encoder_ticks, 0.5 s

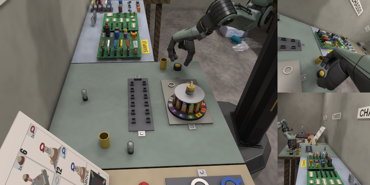R joints -50 -11 124 -38 -106 74, 371 164 64, -1 1 -100, 80 -60 -1, 42, tips 19 26 149, 31 86 150, 8 87 150, -13 48 79. Torso joints 670. Camera 454 967 572, 9 -74 -66, -99 -12 1
1475,1919,3458,1614,839,2889,42,19,26,149,31,86,150,8,87,150,-13,48,79,670

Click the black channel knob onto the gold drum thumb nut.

1504,1897,3430,1616,877,2926,42,19,25,149,31,86,150,8,87,150,-13,48,79,670
